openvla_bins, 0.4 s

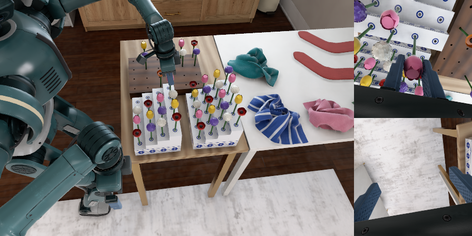R -151 161 641, -3 56 83, -12 -83 55, 110. L -25 -147 942, 11 55 83, -13 -82 56, 27. Base. Camera 945, 3 -56 -83

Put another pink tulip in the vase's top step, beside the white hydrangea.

128 128 128 128 128 128 255 128 133 135 128 128 128 41 128 128 128
